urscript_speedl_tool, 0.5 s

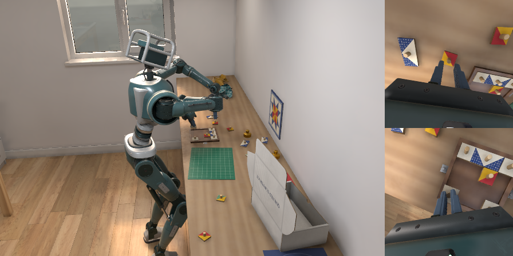R -24 964 2043, 32 92 25, 61 0 -79, 10. L 129 970 2173, 0 100 -1, 7 -1 -100, 25. Base. Camera 1026, -1 44 90, 100 3 0

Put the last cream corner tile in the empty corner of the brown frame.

speedl(in_tool([-0.012, 0.006, 0.037, -0.01, 0.00, 0.02]), a=5) # right
rq_move(254) # right
speedl(in_tool([0.000, 0.000, 0.000, 0.00, 0.00, 0.00]), a=5) # left
rq_move(196) # left
set_base([0.000, 0.000, 0.000])
